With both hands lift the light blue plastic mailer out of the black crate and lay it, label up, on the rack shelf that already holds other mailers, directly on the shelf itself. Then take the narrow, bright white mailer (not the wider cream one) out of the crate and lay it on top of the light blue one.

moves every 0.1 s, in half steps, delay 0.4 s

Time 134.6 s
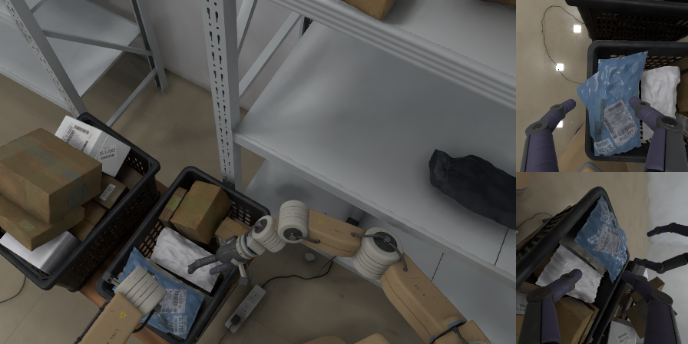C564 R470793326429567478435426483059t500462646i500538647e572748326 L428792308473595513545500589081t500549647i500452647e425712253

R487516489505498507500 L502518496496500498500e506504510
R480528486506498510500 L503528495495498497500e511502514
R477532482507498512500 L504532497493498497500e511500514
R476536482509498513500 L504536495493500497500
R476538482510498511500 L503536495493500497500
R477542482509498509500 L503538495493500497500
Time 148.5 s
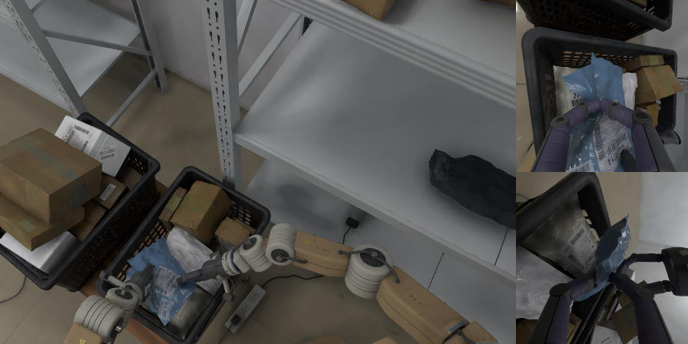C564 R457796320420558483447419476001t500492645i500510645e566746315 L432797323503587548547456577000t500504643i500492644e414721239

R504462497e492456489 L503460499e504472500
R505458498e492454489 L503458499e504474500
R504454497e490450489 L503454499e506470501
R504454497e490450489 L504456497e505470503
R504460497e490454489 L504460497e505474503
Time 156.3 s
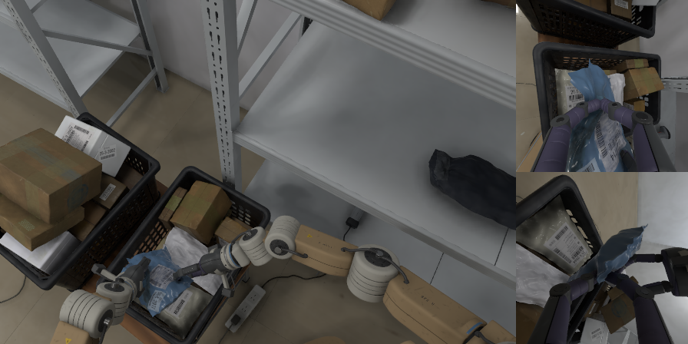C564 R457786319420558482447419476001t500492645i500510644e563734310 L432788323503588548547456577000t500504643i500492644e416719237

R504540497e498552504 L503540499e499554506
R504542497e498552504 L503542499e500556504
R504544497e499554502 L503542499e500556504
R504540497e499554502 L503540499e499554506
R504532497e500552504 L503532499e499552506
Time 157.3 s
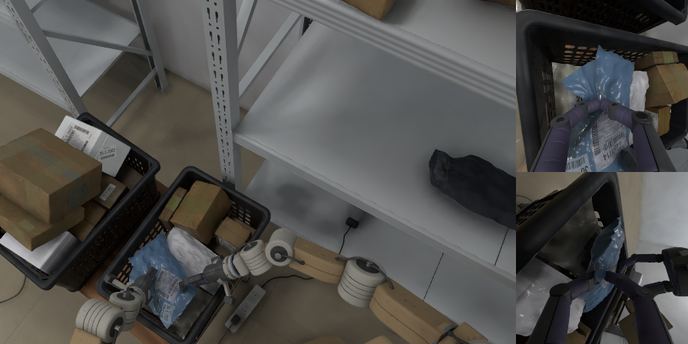C564 R457810319420558482446419477001t500492645i500510644e565763313 L432811322503588548547456577000t500503643i500492644e414746238

hold
hold
hold
hold
hold
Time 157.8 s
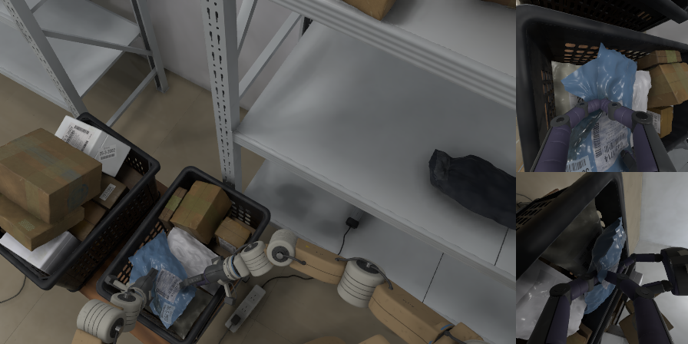C564 R457810319420557482447418476001t500492645i500510644e565764313 L432811322503588548547456577000t500503643i500492644e414747238

hold
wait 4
Re497482510
Re501474516
Re500472518
R503496499500500500500e499474515
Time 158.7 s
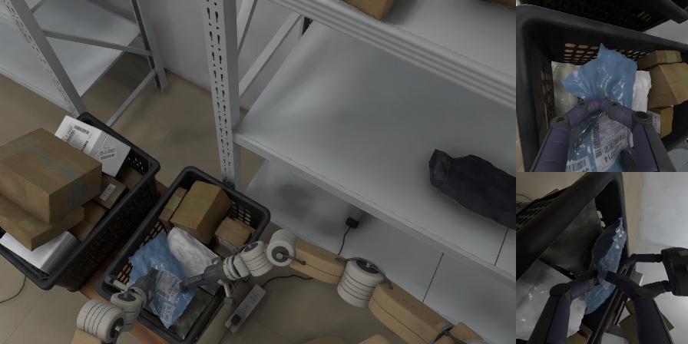C564 R457810319420557482447418476001t500492645i500510644e565764313 L432811322503588548547456577000t500503643i500492644e414747238

Rt500506497i500493498e498474513 Lt500499499i500505498
Rt500479501i500518503 L501494498t500525503i500481503
R501498498499502502500t500465500i500532502e495488502 L500488496t500541502i500465502
R495498496496504503500t500464498i500534500 L497482492t500545499i500459500
R491498496496504503500t500476497i500516500 L492478489501500498500t500518499i500468497
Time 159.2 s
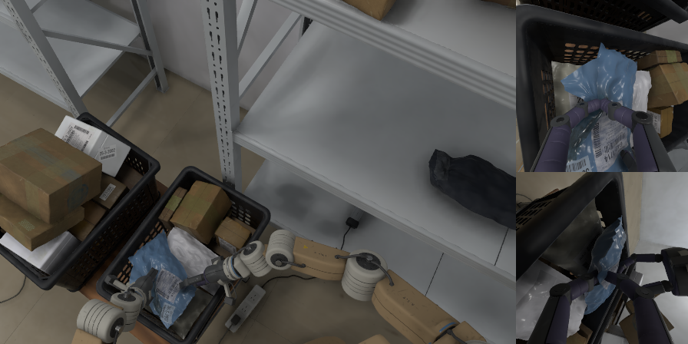C564 R457810319420557482447419476001t500492645i500510644e567758318 L432811322503588548547456577000t500504643i500492644e414747238

R491500496496506503500t500492499i500501500 L488478492500498496500t500499500i500491499
R492500498496506503500t500503501i500495500 L487478496498498495500i500506501
R492500498496504503500t500511502 L485478499498500495500t500495501i500511502
R492500498496504503500t500512502 L483478503500500496500
R493498497t500510501i500499500 L483480507502500496500i500504500
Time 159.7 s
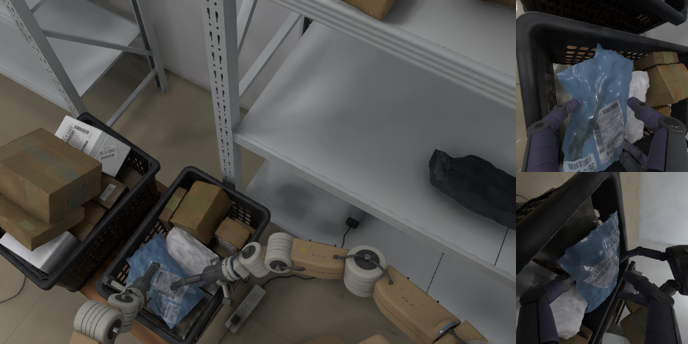C564 R455810319419556483448417479073t500451644i500541646e566758317 L431808321504587548546456577080t500547645i500450645e413745236

R495496497499502502500t500507500i500499500 L482482509i500502500
R495496497t500505500 L483484512503500499500
R496496498499500502500 L485486513503500499500
R496494498500500504500 L484488515504500497500
R496492498t500501500 L483490516504500497500
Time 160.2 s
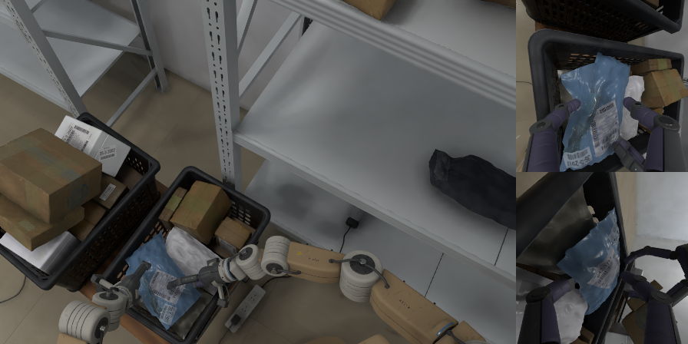C564 R453810319417554484448416483056t500464646i500536646e563758315 L426803322507587548544454577064t500540646i500460647e413743236

R497494496t500499500 L487492514
R499494497 L490494511504500500500
R501494498499500502500t500499500 L495494506
Rt500499500
hold
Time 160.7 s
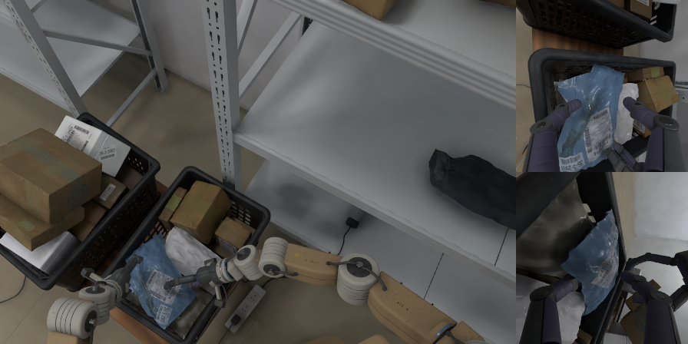C564 R450810319416552484450415484053t500467646i500536646e562758313 L421801326509586550543451576063t500540646i500461647e413742238

hold
hold
hold
hold
hold
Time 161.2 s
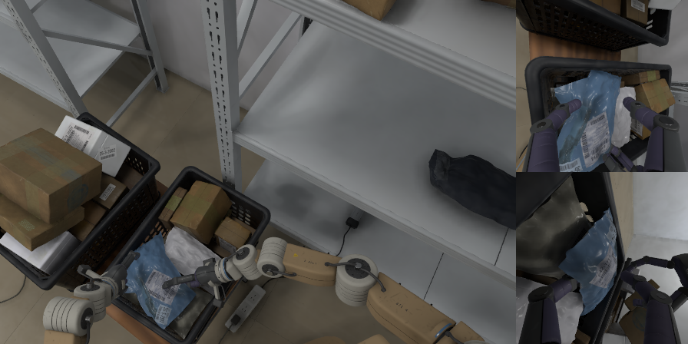C564 R450810319416552484451414484055t500464646i500536646e561758313 L420801327509585552543450575063t500540646i500461647e413742238

hold
Rt500500499
hold
hold
hold
Rt500501500
hold
hold
Rt500501501
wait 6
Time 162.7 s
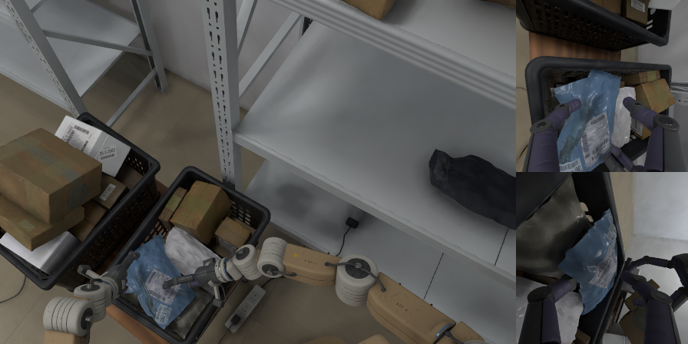C564 R450810319416552484451414484055t500464646i500536646e561758313 L420801327509585552543450575063t500540646i500461647e413742238

hold
hold
Rt500502499
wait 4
Rt500500501
hold
hold
hold
Rt500501499
hold
hold
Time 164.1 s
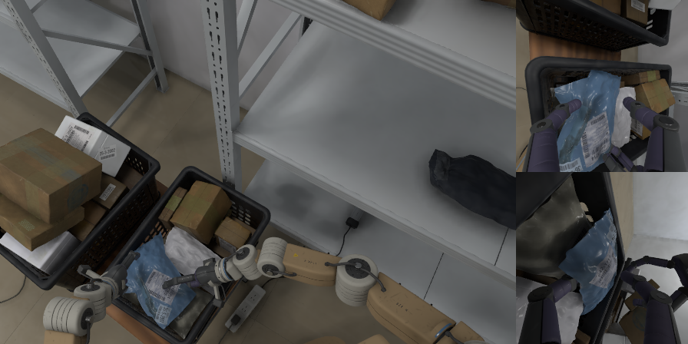C564 R450810319416552484451414484055t500464647i500536646e561758313 L420801327509585552543450575063t500540646i500461647e413742238

hold
L508498493492502503500t500511500i500489500
L513498486483506507500t500521500i500478500
L519500483474508512500t500519500
L521500479471510515500e525462554
L523502475468512516500e530454561
L521502475465512517500e539456561
Rt500500501 L521506475467510518500e543462563
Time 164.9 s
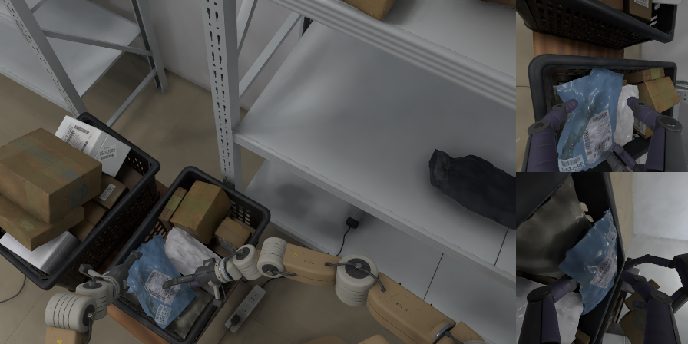C564 R450810319416552484451414484055t500464646i500536646e561758313 L421801326508589545546457577092t500555646i500446647e415739243

L521510475467510518500e548462561
L518516476470510517500e550472557
Rt500501500 L515524478474508517500e548484552
R506498496 L513532482481506513500e541494540
R509502495501500498500t500501499 L511536492489506510500e532506531
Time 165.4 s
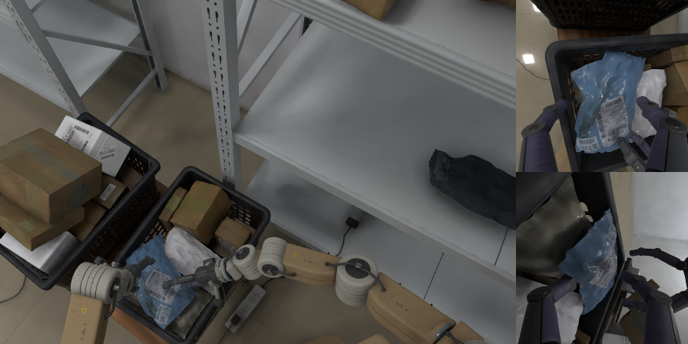C564 R450810319416551484451414484056t500464646i500536646e561758313 L426803319497598518558487580106t500561646i500439647e424729257

R512500497502500496500 L517522510496504503500e530504530
R517498497 L528510525504502497500e527498526
R521498499501500498500 L531504528511500492500e511498510
R521498499501500498500t500502500 L526510524518500486500e486500491
R517498497 L518514513523500480500t500501500
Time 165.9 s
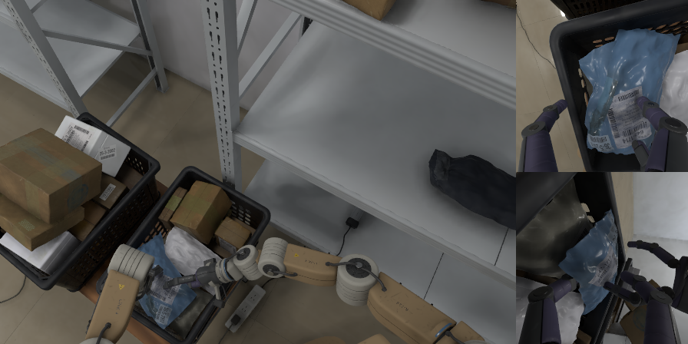C564 R451810319416552484450415484056t500464646i500536646e562758313 L429811315487599501563508577106t500562646i500439647e433727265

R512498497499500497500 L509514504526500477500
L504512500525500481500
L503508499518500486500
R504496500 L503502499511500492500
hold
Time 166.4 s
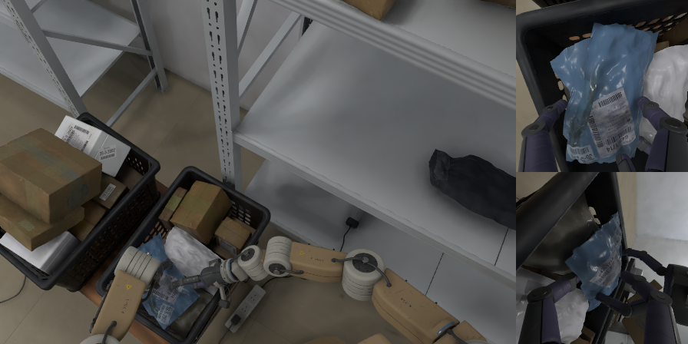C564 R455811319417554485448416483055t500465646i500536646e566760317 L435815322500599516563487576107t500562646i500439647e427727260

hold
Rt500499500
hold
hold
R500496496 L500494500506500496500t500493500i500506500
